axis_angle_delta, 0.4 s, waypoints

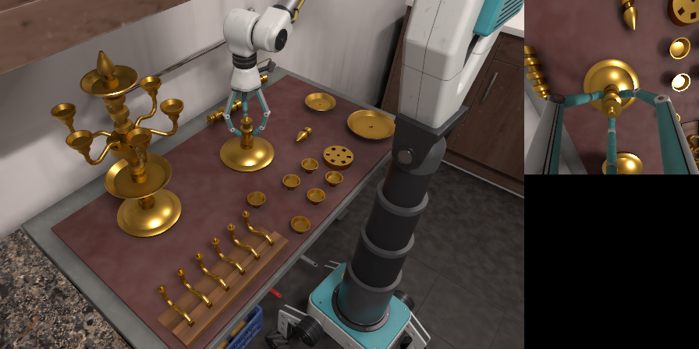R 434 109 106, 0 0 -100, -77 64 1, 33, tips 0 -23 199, 21 11 199, -20 12 199. Base. Camera -207 698 791, 50 -51 -70, -71 -70 1

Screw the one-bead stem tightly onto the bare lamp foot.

position: 0.0 0.1 0.0; rotation: 0.00 0.00 -1.00 62.6; gripper: 1.8; thumb: 0.0 1.1 -0.3; index: -1.7 -0.6 -0.5; middle: 1.4 -1.0 -0.5
